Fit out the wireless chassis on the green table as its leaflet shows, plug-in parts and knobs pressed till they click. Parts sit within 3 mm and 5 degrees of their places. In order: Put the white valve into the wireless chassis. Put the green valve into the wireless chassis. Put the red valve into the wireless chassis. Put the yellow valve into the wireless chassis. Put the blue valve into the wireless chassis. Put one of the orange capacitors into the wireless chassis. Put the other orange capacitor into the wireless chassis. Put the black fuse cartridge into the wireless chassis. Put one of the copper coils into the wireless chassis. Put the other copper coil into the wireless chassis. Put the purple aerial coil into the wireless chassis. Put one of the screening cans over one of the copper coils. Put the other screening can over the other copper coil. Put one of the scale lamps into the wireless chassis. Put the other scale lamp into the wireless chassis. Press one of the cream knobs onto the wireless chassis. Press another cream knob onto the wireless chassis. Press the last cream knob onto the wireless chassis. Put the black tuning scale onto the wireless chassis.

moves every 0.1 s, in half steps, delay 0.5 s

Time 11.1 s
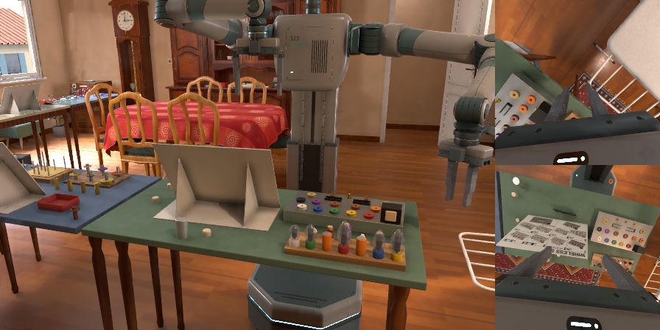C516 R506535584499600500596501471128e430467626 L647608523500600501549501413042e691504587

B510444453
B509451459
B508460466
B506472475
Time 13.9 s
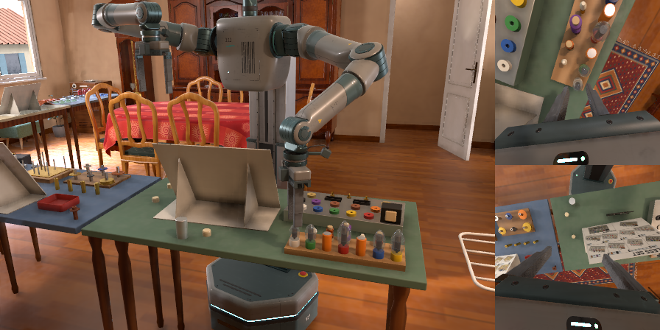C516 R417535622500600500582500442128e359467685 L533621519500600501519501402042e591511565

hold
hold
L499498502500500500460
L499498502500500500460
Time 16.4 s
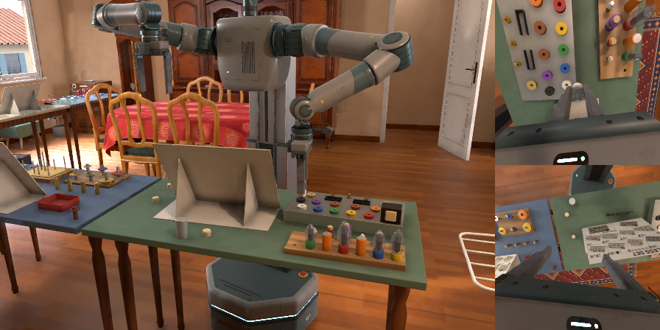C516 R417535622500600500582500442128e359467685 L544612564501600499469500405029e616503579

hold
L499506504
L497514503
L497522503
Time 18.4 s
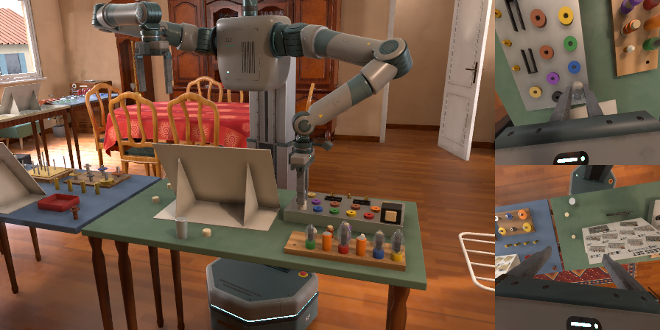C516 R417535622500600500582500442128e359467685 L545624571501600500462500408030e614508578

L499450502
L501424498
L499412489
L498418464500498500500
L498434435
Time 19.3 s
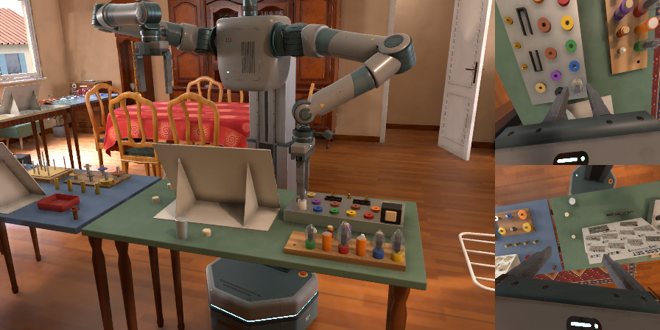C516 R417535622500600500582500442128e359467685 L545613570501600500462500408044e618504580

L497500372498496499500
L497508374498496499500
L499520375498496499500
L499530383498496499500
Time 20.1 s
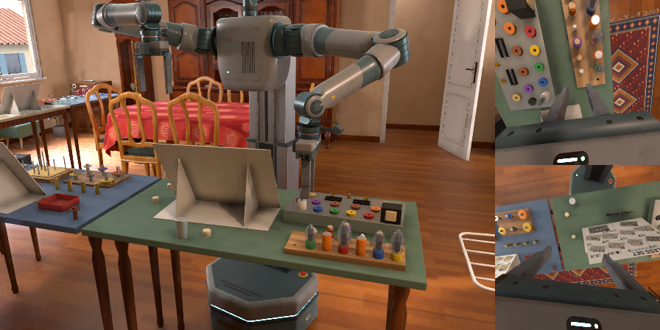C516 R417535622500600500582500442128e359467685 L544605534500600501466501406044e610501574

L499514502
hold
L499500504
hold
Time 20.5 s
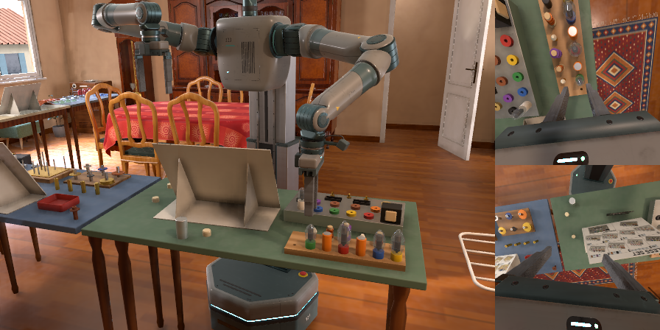C516 R417536622500600500582500442128e359467685 L544611517500600501468501405044e600505568

hold
hold
L501520502
L499544504
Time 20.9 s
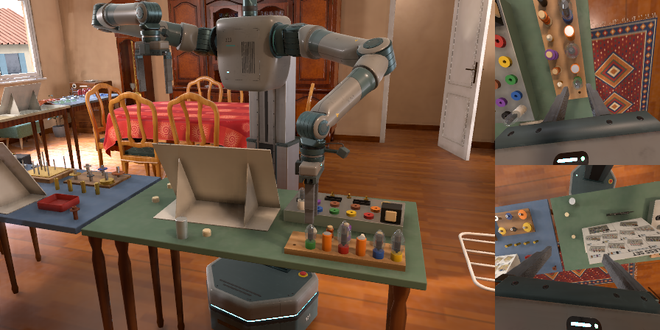C516 R417535622500600500582500442128e359467685 L544615515500600500468500405044e598507568

L499572504e467534491
L499584502e458540488
L501578502
L499560502
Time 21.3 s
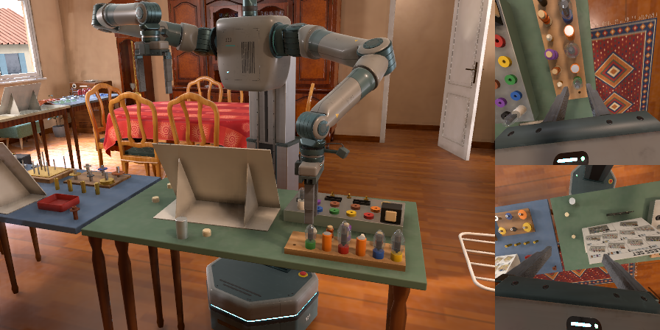C516 R417536622500600500582500442128e359467685 L544615515500600500467500405044e598507568

L501534504
hold
hold
L499498502
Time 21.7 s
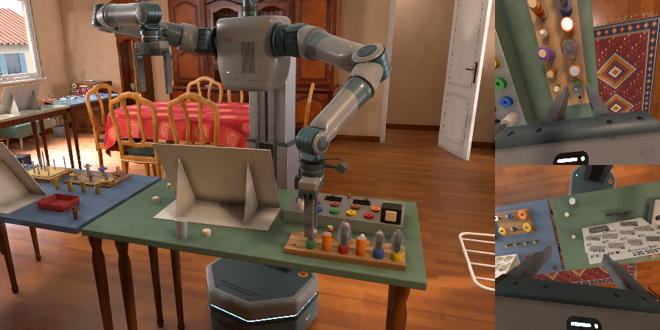C516 R417535622500600500582500442128e359467685 L544627516500600501467501405044e594511567

hold
hold
L499496502500500500460
L499496504500500500460
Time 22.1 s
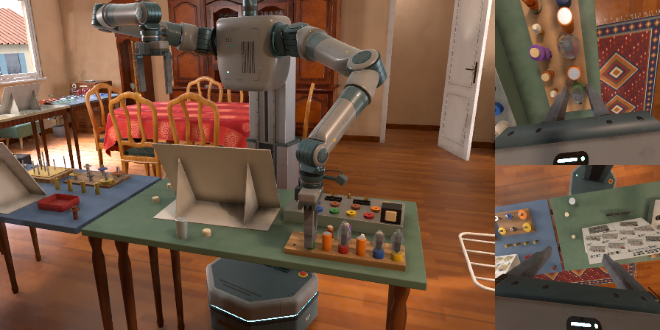C516 R417535622500600500582500442128e359467685 L544633516500600500467500405044e591515566

L499496504500500500469
hold
L501486502
L501466504
L509446519
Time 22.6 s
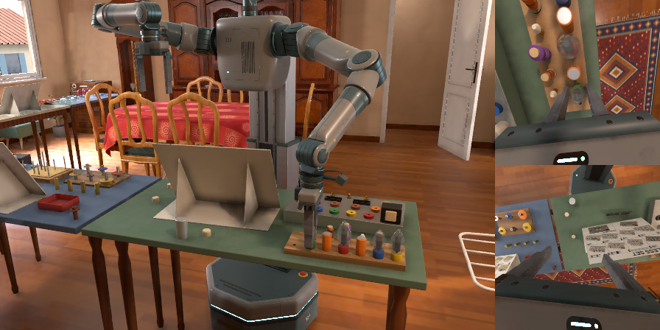C516 R417536622500600500582500442128e359467685 L544634515500600500467500405031e591515566

L521432542
R501498504 L536430569500502500500
L550434587500504500500
L558442602
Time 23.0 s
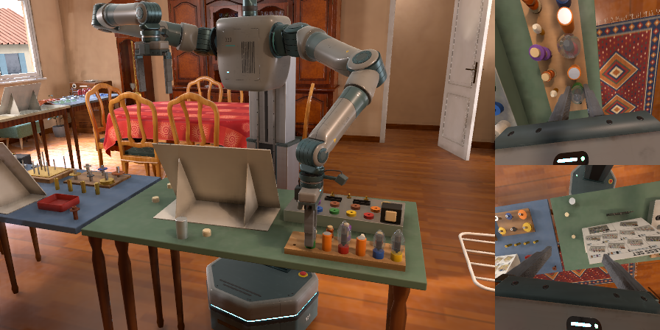C516 R417536622500600500582500442128e359467685 L544633516500600500467500405031e591515566

L562452610502504501500
L563462612502504501500
L563470614502504501500
L563480614502504501500
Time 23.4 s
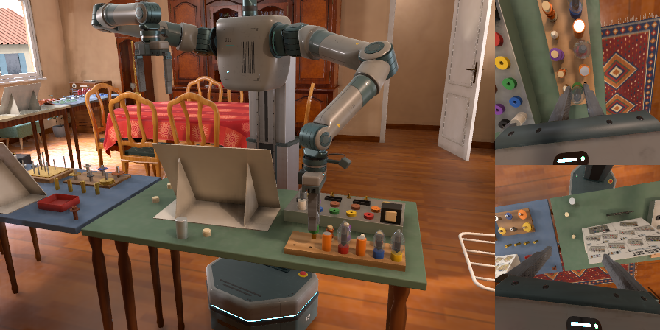C516 R417536622500600500582500442128e359467685 L548622523501600499467500406031e600509569

L563492614502504499500
L554508595
L537524567500502500500
L519530537500502500500
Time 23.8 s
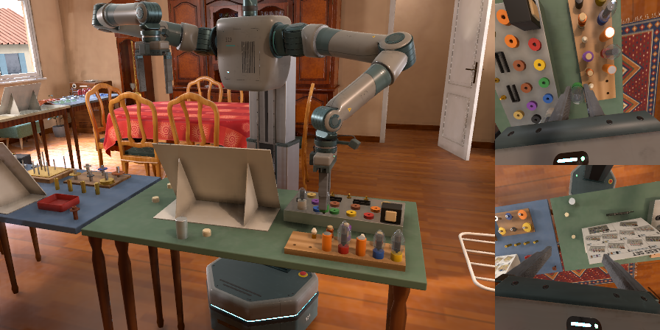C516 R417535622500600500582500442128e359467685 L559615540500600499465499406031e618503580

L506528516
L500518506
hold
hold
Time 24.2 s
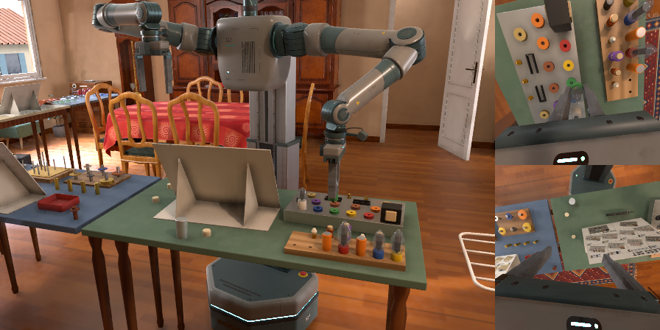C516 R417535622500600500582500442128e359467685 L569614558501600500463500407031e630499591

hold
hold
L499498502
hold
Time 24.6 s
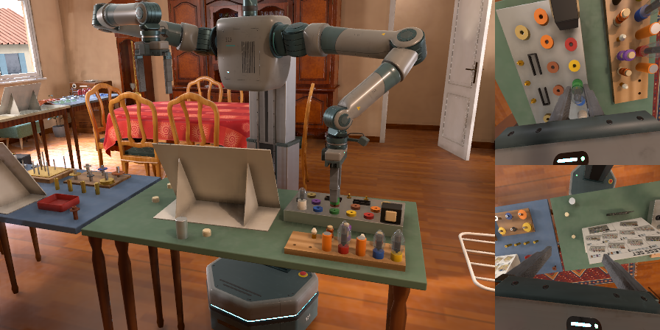C516 R417536621500600500582500442128e359467685 L570619561501600500462500407031e631500592

hold
L499498502
L500498500
hold
hold
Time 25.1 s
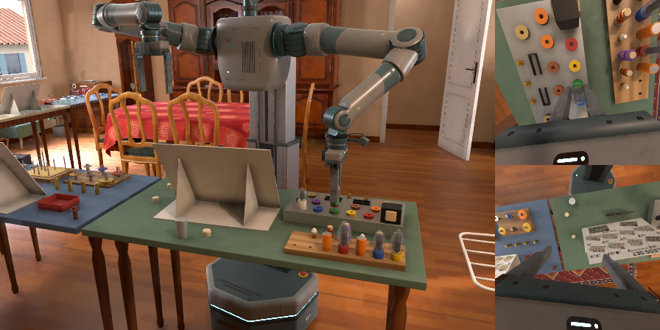C516 R417535622500600500582500442128e359467685 L570619561501600500462500407031e631500592

hold
L499506504
L499512504
L499520504
L499522502
L499526502
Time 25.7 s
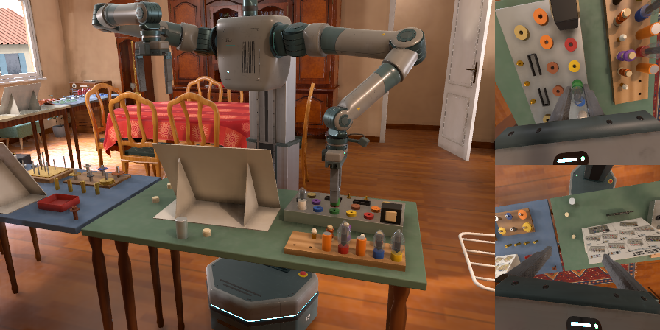C516 R417535622500600500582500442128e359467685 L570619560501600500462500407031e631500592

L499526502
L499516502
L499504502
L499498502
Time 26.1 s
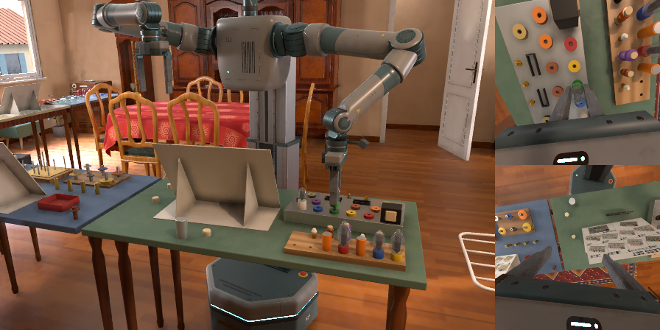C516 R417535622500600500582500442128e359467685 L570621560501600500462500407031e630501591

hold
hold
hold
L499496502500500500520
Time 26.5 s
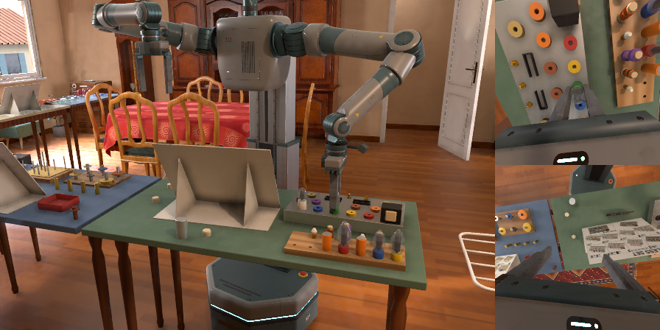C516 R417535622500600500582500442128e359467684 L570625561501600500462500407031e628502589

hold
hold
L499496502
L499496502
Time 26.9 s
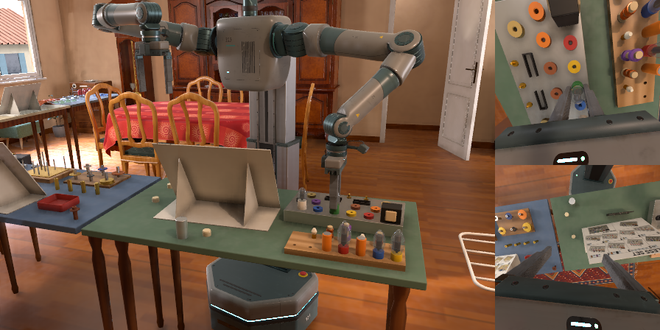C516 R417536622500600500582500442128e359467684 L570625561501600500462500407031e629502590

L499492502
L499474502
L499450502
L500420500
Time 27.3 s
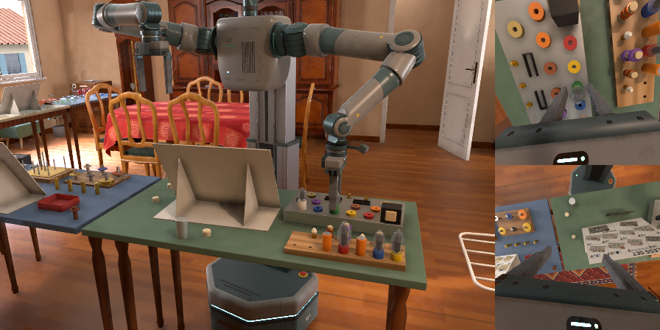C516 R417535622500600500582500442128e359467685 L570624560501600500462500407051e629502590

L500402494
L496404470
L496416443500498500500
L494438413
L492454391500496500500
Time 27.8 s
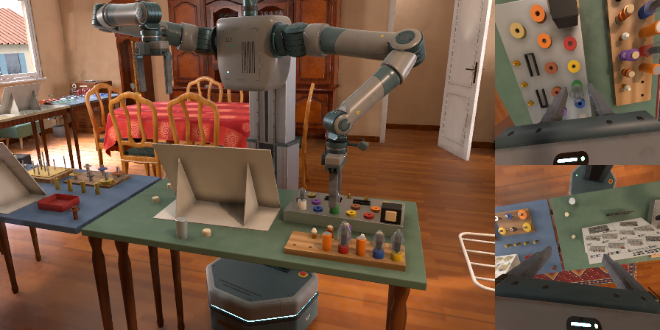C516 R417536622500600500582500442128e359467685 L570621560500600500462500407051e630501591

L489470380500496500500e453506447
L488482376500496500500e441506437
L490492376500496500500e433506435
L491502374498496499500e426510433
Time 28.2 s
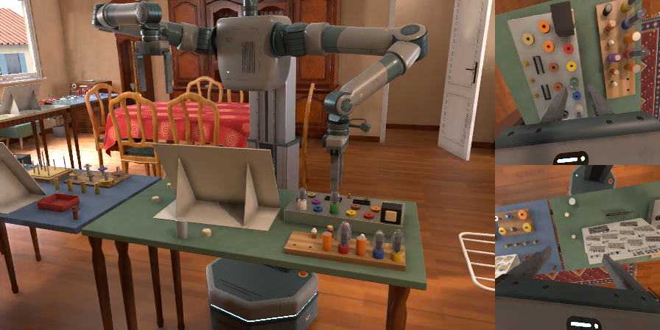C516 R417535622500600500582500442128e359467685 L570605556500600500462500407051e634497595

L491512379498496499500
L492526385498496499500
L493536415
L496544449496498499500
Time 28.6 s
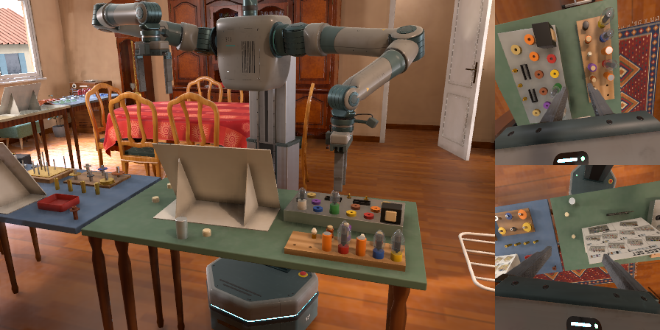C516 R417535621500600500582500442128e359467684 L568600536500600501465501407051e627498588

L498538479
L501526496
L499512502
hold
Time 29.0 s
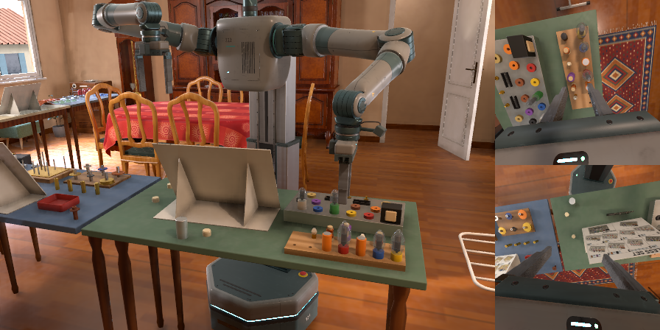C516 R417535622500600500582500442128e359467685 L567602515500600501467501406051e614500577

hold
hold
hold
hold
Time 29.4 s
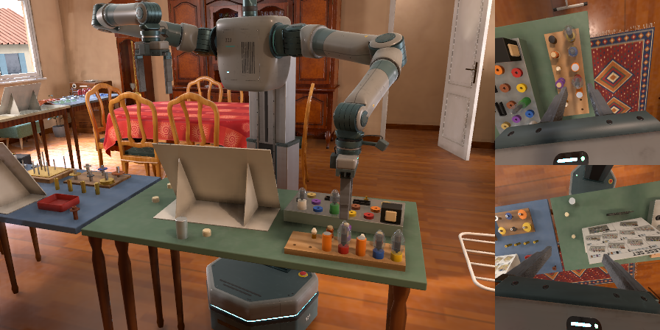C516 R417536622500600500582500442128e359467685 L566608508500600501468500405051e608503573

hold
hold
L501496504
hold
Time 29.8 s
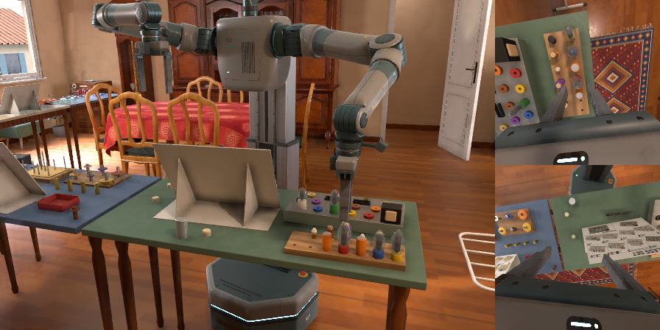C516 R417535622500600500582500442128e359467685 L566609508500600500468500405051e608504573

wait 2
L501520504
L501546504
L501576504
L499588502
L499580502
L499562504e463532483
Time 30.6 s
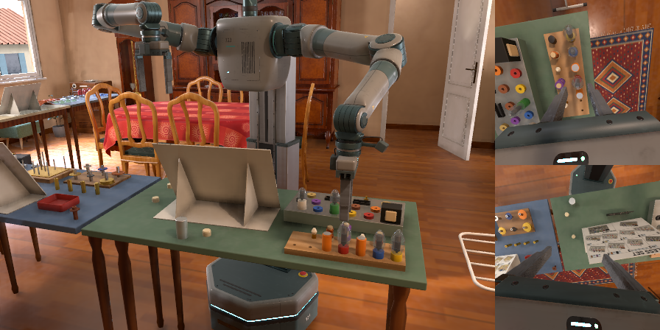C516 R417535622500600500582500442128e359467685 L566609508500600500468500405051e608504573

L499534504e478518491
L499514504e485508494
hold
hold
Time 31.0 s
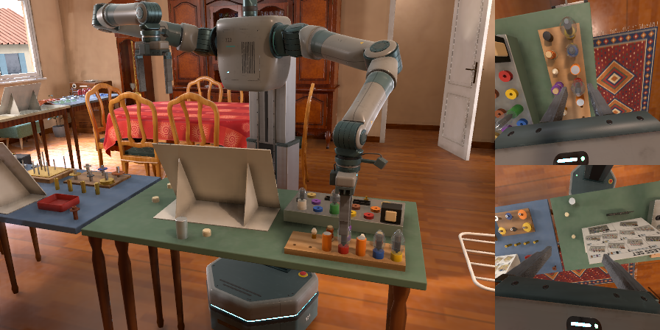C516 R417535622500600500582500442128e359467685 L566622508500600500468500405051e604509571

hold
hold
hold
hold
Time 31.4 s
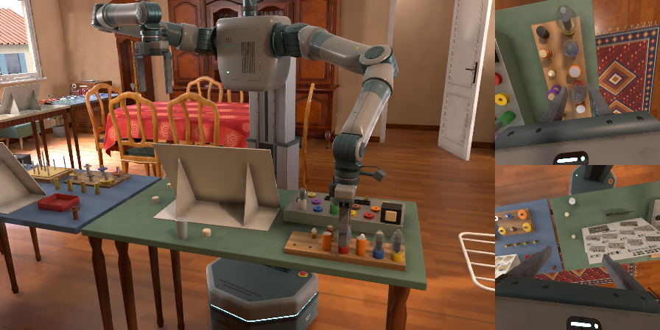C516 R417536622500600500582500442128e359467685 L566629508500600500468500405051e601512570

L499496502
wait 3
L499496504500500500460
L499496504500500500460
L499496504500500500461
hold
L499492502
L499470502
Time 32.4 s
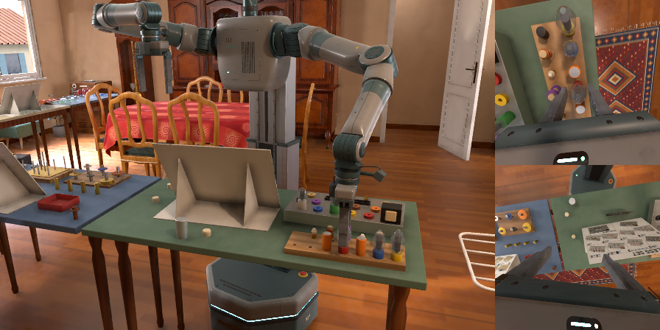C516 R417535622500600500582500442128e359467685 L566629508500600500468500405051e601512570

L501444504
L510416517
L519400535
L539402559500502500500
L555418583502504501500
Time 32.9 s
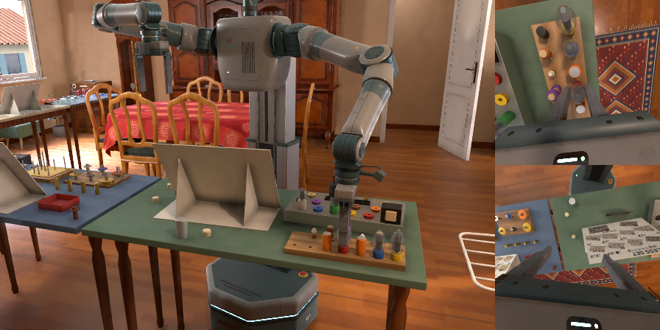C516 R417536622500600500582500442128e359467685 L566628508500600500468500405036e601512570

L567440599502504501500
L573460609502504501500
L575478613502504501500
L575492613502504501500
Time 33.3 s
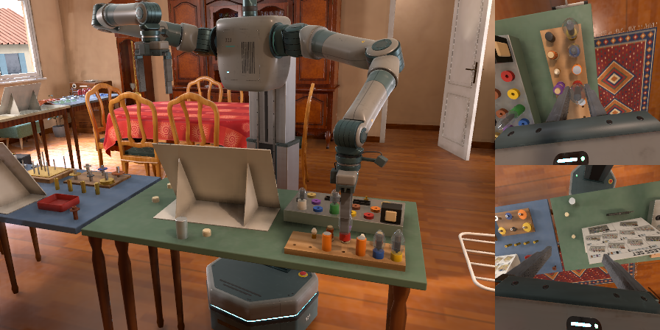C516 R417536622500600500582500442128e359467685 L568617510500600499468500405036e608506573

L575506613502504501500
L573520609502504499500
L555534585
L536544556500502500500
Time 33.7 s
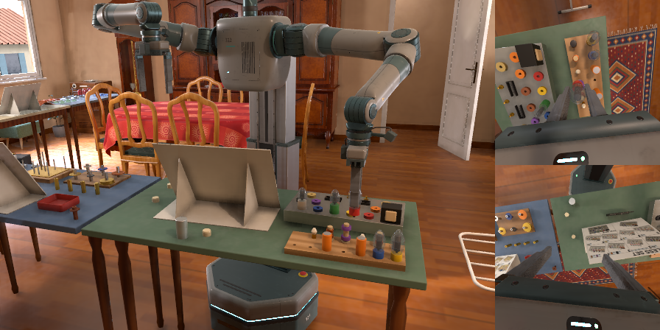C516 R417535622500600500582500442128e359467685 L578606524500600499466499406036e625499586

L519540528
L507528512
L500514506
L499504504
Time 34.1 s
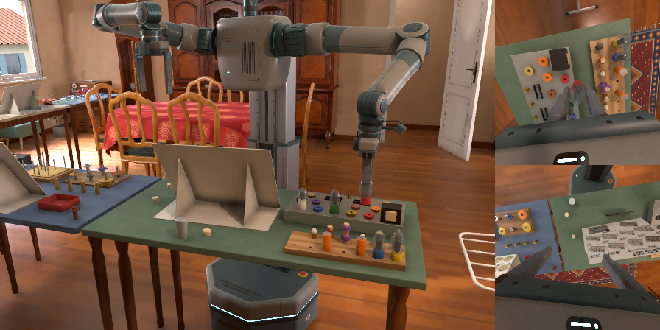C516 R417535622500600500582500442128e359467685 L591606543500600500463500407036e638495600

hold
hold
hold
hold
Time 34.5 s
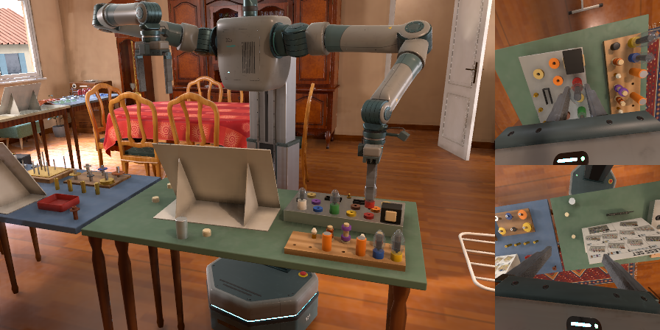C516 R417536622500600500582500442128e359467685 L596613550500600500462500407036e640494603

L499506502
L499514502
L499520504
L499522504
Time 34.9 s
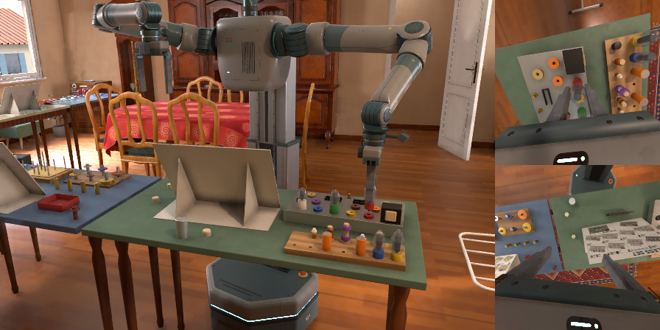C516 R417535622500600500582500442128e359467685 L596614550500600500462500407036e639495603

L499526504
L499526504
L499516504
L499504502
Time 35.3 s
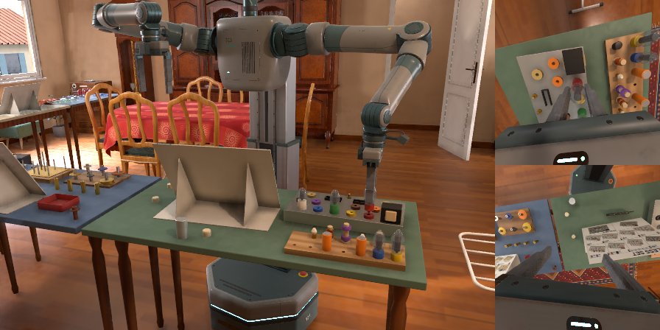C516 R417535622500600500582500442128e359467685 L596616550500600500463500407036e639495602

L499498502
hold
L499496504
hold
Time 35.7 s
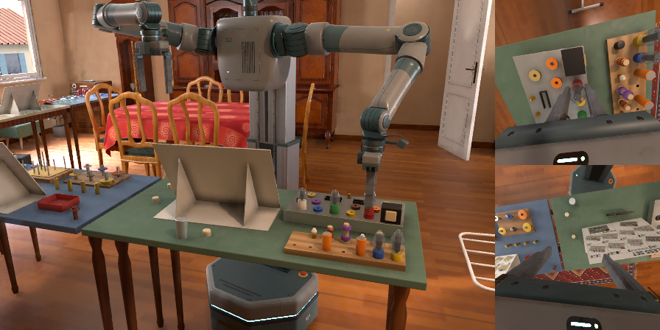C516 R417535622500600500582500442128e359467685 L596619550500600499463500407036e638496600

hold
L499496504500500500515
L499494504502500501512
hold
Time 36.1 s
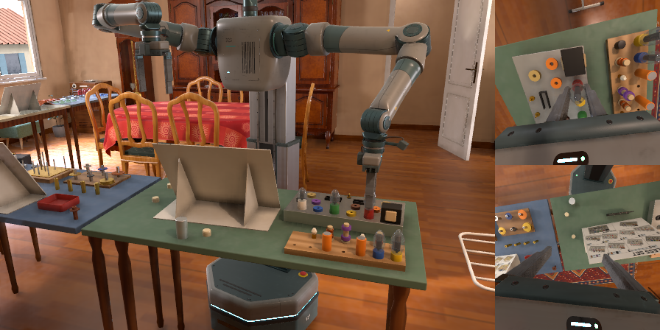C516 R417536622500600500582500442128e359467684 L596620550500600500462500407036e637496600

L501496502500500500500
hold
L499494502
L499472502
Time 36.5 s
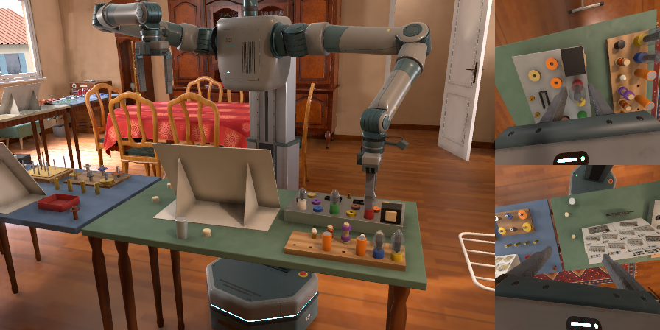C516 R417535622500600500582500442128e359467685 L596619550500600500462500407051e638496600

Re501502496 L499446502e516494523
L499414502
L499398498
L501410475
L503434447
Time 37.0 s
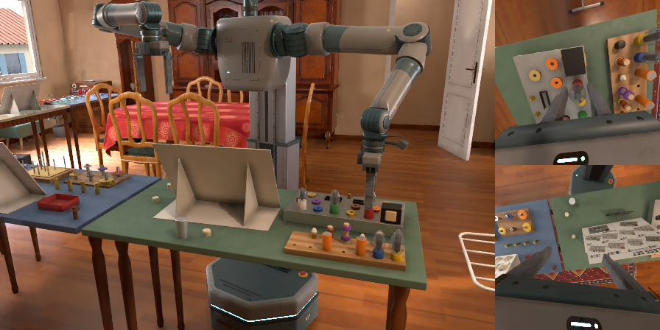C516 R417535622500600500582500442128e359467685 L596619550500600500462500407048e638496600

L505462412500498500500
L507480390500496500500
L507492375500496500500
L508500371500496500500
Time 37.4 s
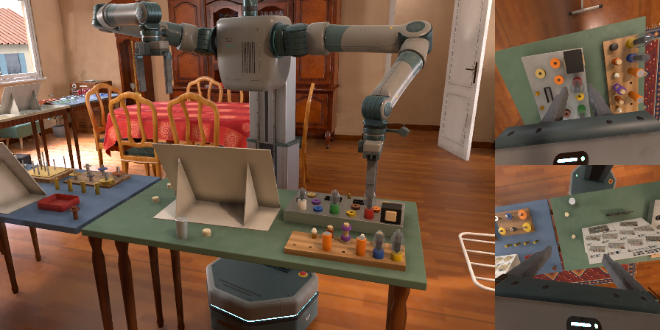C516 R417535622500600500582500442128e359467685 L596607550500600500462500407048e642494606

L508506371498496499500
L510514374499496498500
L509524376499496498500
L507534381498496499500e389538408
